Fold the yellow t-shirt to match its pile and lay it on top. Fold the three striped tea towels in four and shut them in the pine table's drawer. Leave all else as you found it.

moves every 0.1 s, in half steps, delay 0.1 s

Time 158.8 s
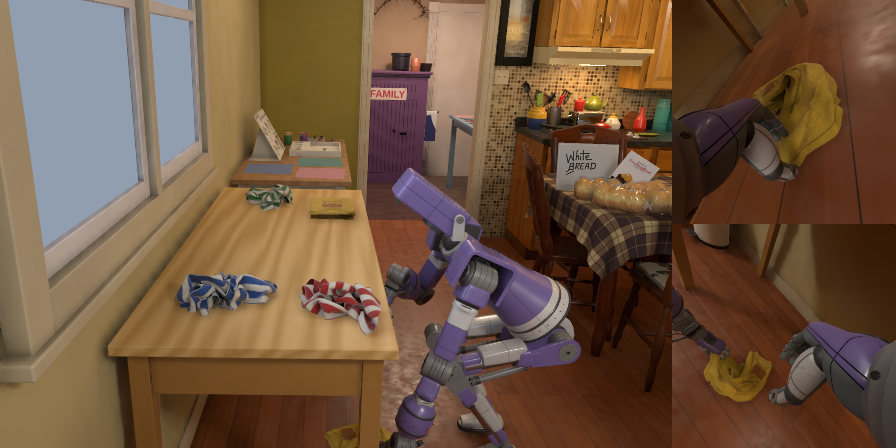C518 R550756718515599500409514461051t515513624i521580626m504580626r487581622e597741784 L550859660497600504555505416048t515484624i521422625m504422625r487421622e588745642

R523558554500502510500
R525566560500502512500
R527568560500504514500
R525566560500504512500
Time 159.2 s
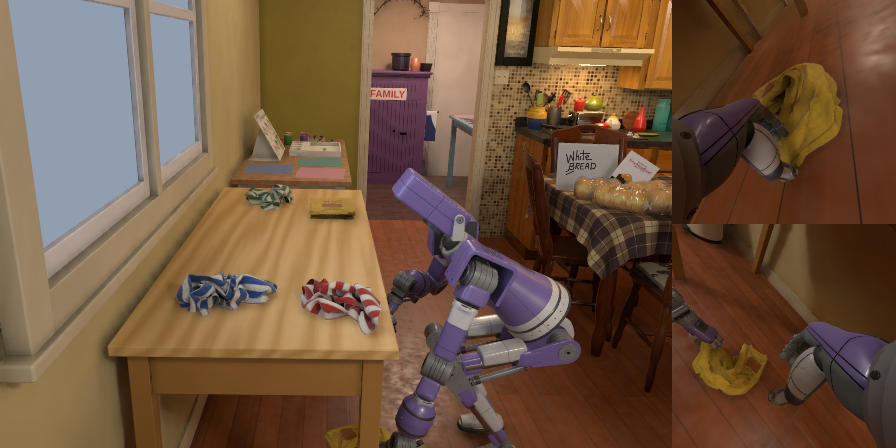C518 R554769729508600500407507463051t515513624i521580626m504580626r487581622e615734799 L550859660497600504555505416048t515484624i521422625m504422625r487421622e588745642

R525564560500502512500
R521552548500502510500
R515538534500502508500
R508522518
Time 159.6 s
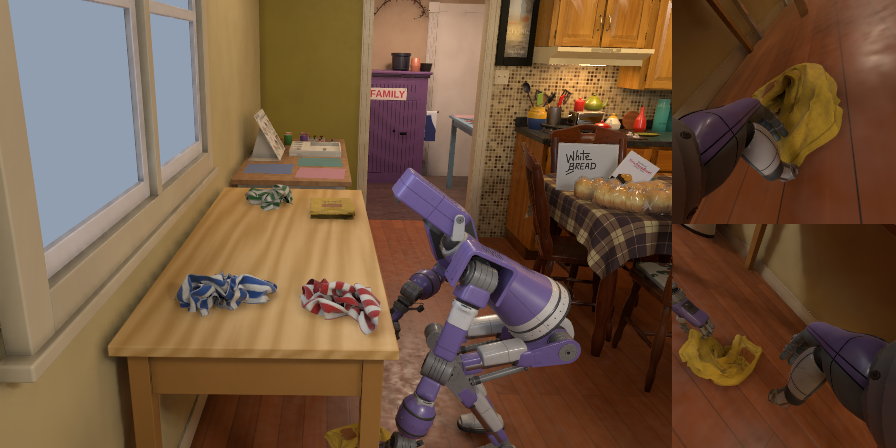C518 R558779739501600500407501464051t515513624i521580626m504580626r487581622e625726807 L550859660497600504555505416048t515484624i521422625m504422625r487421622e588745642

R504508508
hold
hold
hold
L504500502 B502500500
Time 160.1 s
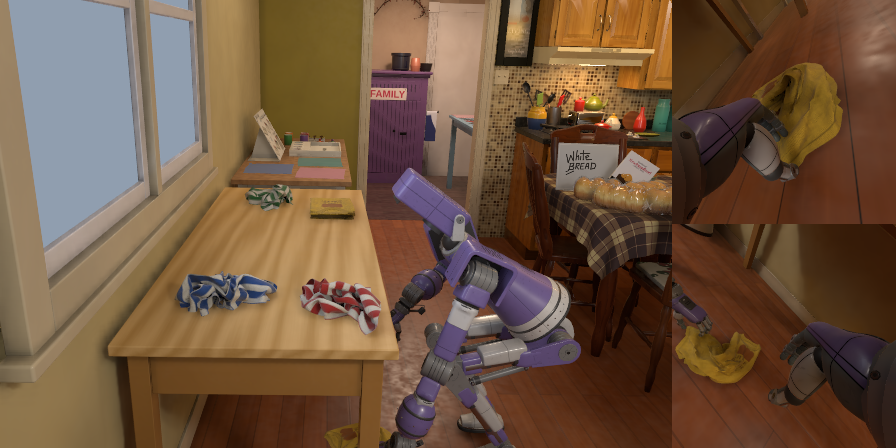C518 R559781740500600500407500464051t515513624i521580626m504580626r487581622e628724808 L550859660497600504555505416048t515484624i521422625m504422625r487421622e588745642

L512500502 B505501500
L518500502 B508502500
L522500504 B511502501
L526500506 B513502501
